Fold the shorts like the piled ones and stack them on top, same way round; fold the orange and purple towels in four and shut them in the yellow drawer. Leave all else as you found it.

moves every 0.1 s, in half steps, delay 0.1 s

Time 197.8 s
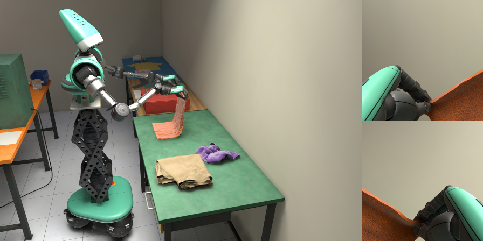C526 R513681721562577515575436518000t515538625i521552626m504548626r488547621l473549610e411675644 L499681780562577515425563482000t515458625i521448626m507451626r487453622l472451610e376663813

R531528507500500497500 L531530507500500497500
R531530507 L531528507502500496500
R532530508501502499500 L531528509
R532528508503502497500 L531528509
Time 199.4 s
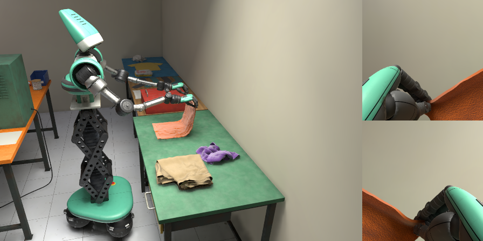C526 R529696725565575516573434517000t515538625i521552626m504548626r488547621l473549610e414674659 L515696784565574516428567483000t515458625i521448626m507451626r487453622l472451610e385666799

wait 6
R497500500 L497500500
R490504498 L490504498
R480510497 L480510497500500503500e490502515
R472516493500500503500 L472514493498500504500
R465518492498500504500e485512473 L468516492498500504500
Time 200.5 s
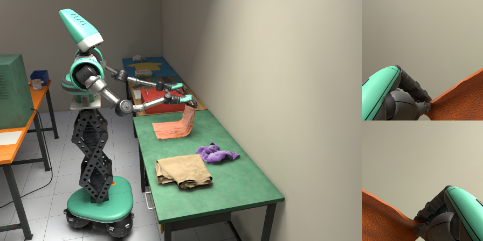C526 R526698724564575516573434517000t515538625i521552626m504548626r488547621l473549610e412676656 L511698783564575515427566482000t515458625i521448626m507451626r487453622l472451610e383667802

R464520490498500504500 L465520492498500504500
R465522492498500504500 L464524490
R465526492498500504500 L465524492500500503500
R466524493 L468524492500500503500
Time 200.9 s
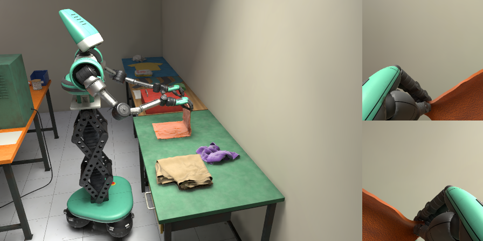C526 R518703722562577515575437518000t515538625i521552626m504548626r488547621l473549610e408679651 L504703781562577515425564482000t515458625i521448626m507451626r487453622l472451610e378670804

R468524492500500503500 L469526493500500503500
R468526492 L468526492500500503500
R468528492500500503500 L466526490500500503500
R468528492500500503500 L466528493500500503500
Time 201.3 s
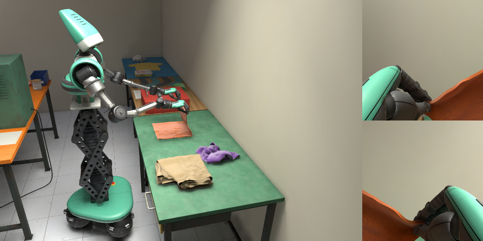C526 R512708721561578515576438518000t515538625i521552626m504548626r488547621l473549610e402683648 L498708780561578515424563481000t515458625i521448626m507451626r487453622l472451610e373673806

R468526495500500503500 L469528493500502503500e481506509
R469528493 L471528492498502504500e484504509
R469528493498500504500 L469528493e481508506
R469530491 L468530492500500503500e480512502
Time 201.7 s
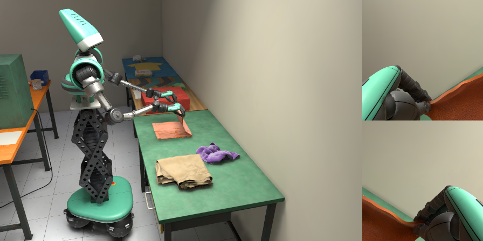C526 R505714719559579514577439518000t515538625i521552626m504548626r488547621l473549610e397685646 L491714778559580514423561481000t515458625i521448626m507451626r487453622l472451610e368675807

R471528492 L469528493500500503500e480510502
R471530492500500503500 L471530492500500503500e483510502
R469530493498500504500 L472530493500500503500
R469530493498500504500 L469530493498500504500
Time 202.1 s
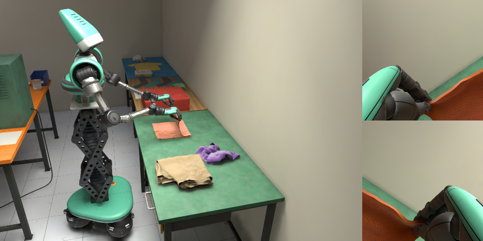C526 R497721717557581514579441519000t515538625i521552626m504548626r488547621l473549610e393687643 L483721776557581514421559481000t515458625i521448626m507451626r487453622l472451610e364677808

R472530493498500504500e485502487 L472528493498500504500
R472528493498500504500 L472530493500500506500
R472530493498500504500 L472530493500500506500
R472532493498500504500 L471532492498500504500
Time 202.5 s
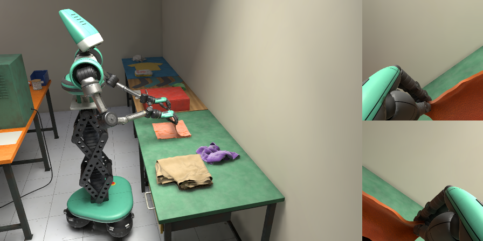C526 R492727716555583513580444519000t515538625i521552626m504548626r488547621l473549610e389688641 L478727775555583513420556481000t515458625i521448626m507451626r487453622l472451610e361679808

R472532493500500506500 L472532493498500504500
R472530493500500506500 L472532493498500504500
R472532493498500504500 L475532494498500504500
R475532494498500504500 L475532494500500506500
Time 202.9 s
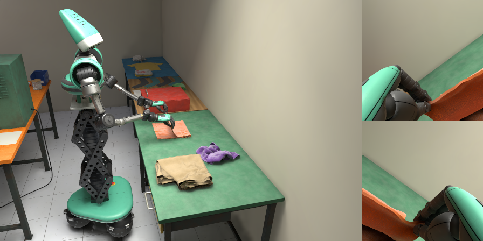C526 R486734715552585513582447519000t515538625i521552626m504548626r488547621l473549610e385690640 L472734774552584512418554480000t515458625i521448626m507451626r487453622l472451610e357681807

R475534494498500504500 L475532494
R475532494498500504500 L475532494498502504500e492504500
R479526495 L479526495e494500503
R486516497500500503500 L487516498500500503500
